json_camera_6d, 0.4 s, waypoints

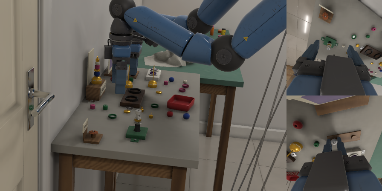R -42 -103 2022, -7 94 32, 12 -31 94, 22. L -74 -34 1411, -7 94 32, -15 -33 93, 94. Base. Camera 581, 7 -94 -32
{"right": {"position": [-0.042, -0.103, 2.022], "rotation": [-0.991, -0.104, 0.088, 0.117, -0.313, 0.943], "gripper": 0.022}, "left": {"position": [-0.074, -0.034, 1.411], "rotation": [-0.986, -0.017, -0.166, -0.151, -0.328, 0.932], "gripper": 0.094}, "base": [0.000, 0.000, 0.000]}

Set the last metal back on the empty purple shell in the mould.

{"right": {"position": [-0.008, -0.130, 2.009], "rotation": [-0.991, -0.105, 0.088, 0.117, -0.313, 0.943], "gripper": 0.016}, "left": {"position": [-0.074, -0.034, 1.411], "rotation": [-0.986, -0.017, -0.166, -0.151, -0.328, 0.932], "gripper": 0.094}, "base": [0.000, 0.000, 0.000]}
